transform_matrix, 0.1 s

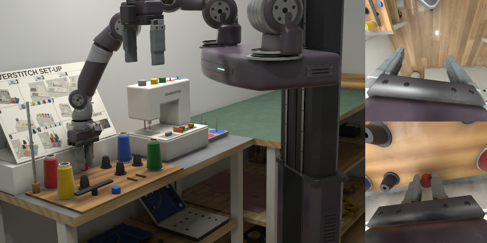R 491 -329 43, 1 0 -100, 80 60 0, 25. L 375 181 433, 0 0 -100, -40 92 0, 94. Base. Camera 582 1254 537, -26 -94 -23, -96 27 -3
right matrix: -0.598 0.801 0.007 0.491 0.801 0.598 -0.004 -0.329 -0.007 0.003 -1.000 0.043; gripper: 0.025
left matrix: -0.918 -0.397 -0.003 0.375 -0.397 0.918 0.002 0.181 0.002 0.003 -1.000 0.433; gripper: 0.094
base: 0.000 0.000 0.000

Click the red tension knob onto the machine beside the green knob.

right matrix: -0.626 0.780 0.006 0.472 0.780 0.626 -0.004 -0.338 -0.006 0.002 -1.000 0.079; gripper: 0.000
left matrix: -0.918 -0.397 -0.002 0.374 -0.397 0.918 0.001 0.181 0.002 0.002 -1.000 0.433
